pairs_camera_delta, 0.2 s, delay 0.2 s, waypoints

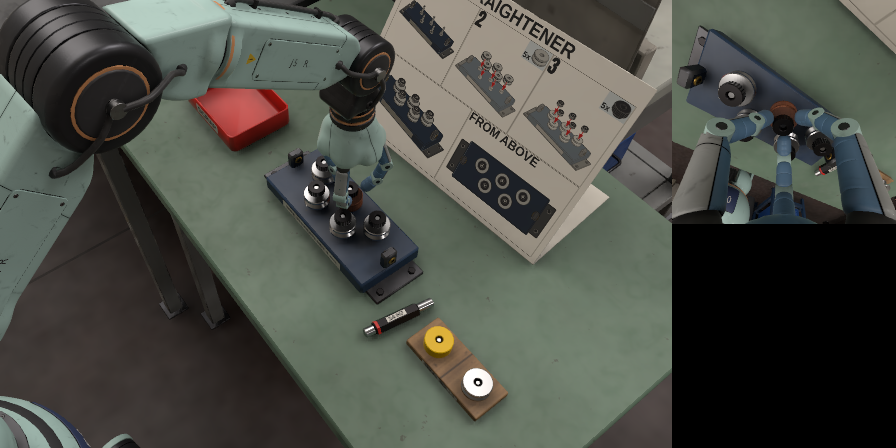R 22 -56 1008, 0 57 82, 67 61 -42, 30, tips 0 -22 146, 20 11 147, -20 11 147. Base. Camera 876, -1 -57 -82

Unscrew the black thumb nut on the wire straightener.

position x=+0 y=+1 z=+1 rotation rx=+0.1 ry=+14.8 rz=+21.4 grip=-10 thumb thumb_x=+0 thumb_y=+4 thumb_z=+0 index index_x=-3 index_y=-2 index_z=+0 middle middle_x=+3 middle_y=-2 middle_z=+0 | base forward=+0 left=+0 turn_left=+0.0
